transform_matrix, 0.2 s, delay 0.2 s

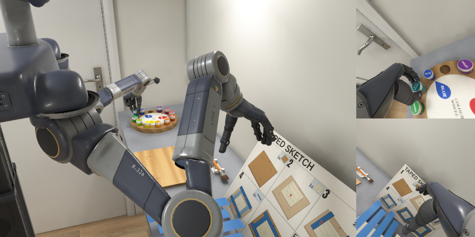R 474 -256 304, 0 0 -100, 100 -1 0, 96, tips 15 -12 123, 21 106 124, 4 106 125, -13 107 122, -28 104 102. L 476 633 62, 0 0 -100, 20 -98 0, 23, tips 15 -28 124, 24 -66 125, 6 -65 125, -10 -43 56, -22 -41 51. Base. Camera 47 -776 673, 39 82 -41, 90 -44 -2
right matrix: 0.009 1.000 0.000 0.474 1.000 -0.009 0.000 -0.256 0.000 -0.001 -1.000 0.304; gripper: 0.096; thumb: 0.015 -0.012 0.123; index: 0.021 0.106 0.124; middle: 0.004 0.106 0.125; ring: -0.013 0.107 0.122; little: -0.028 0.104 0.102
left matrix: 0.980 0.198 0.000 0.476 0.198 -0.980 0.001 0.633 0.001 -0.001 -1.000 0.062; gripper: 0.023; thumb: 0.015 -0.028 0.124; index: 0.024 -0.066 0.125; middle: 0.006 -0.065 0.125; ring: -0.010 -0.043 0.056; little: -0.022 -0.041 0.051
base: 0.000 0.000 0.000

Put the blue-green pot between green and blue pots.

right matrix: 0.009 1.000 0.000 0.474 1.000 -0.009 0.001 -0.255 0.001 0.000 -1.000 0.304
left matrix: 0.980 0.198 0.001 0.476 0.198 -0.980 0.001 0.633 0.001 -0.001 -1.000 0.048; gripper: 0.009; thumb: 0.015 -0.041 0.121; index: 0.023 -0.061 0.124; middle: 0.005 -0.058 0.122; ring: -0.010 -0.042 0.056; little: -0.021 -0.041 0.051
